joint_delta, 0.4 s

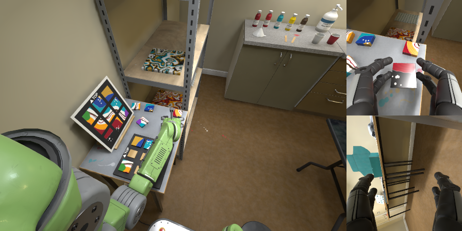R joints 0 -32 45 22 118 129 124, -13 -261 740, -90 -26 -36, 35 10 -93, 126, tips 18 -74 147, 18 74 147, -18 74 147, -18 -74 147. L joints -5 -15 38 71 143 59 -77, 623 224 918, 71 22 -67, 30 -95 0, 51, tips 18 34 146, 18 -33 147, -18 -35 147, -18 35 147. Torso joints 814. Base. Head 20 51. Camera 104 27 1655, 59 22 -78, 35 -94 0

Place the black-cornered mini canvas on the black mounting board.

R500501500499500500500500 L352395549588164820755501t500500500i500499499m500502499r500498499 B500500500 E499500
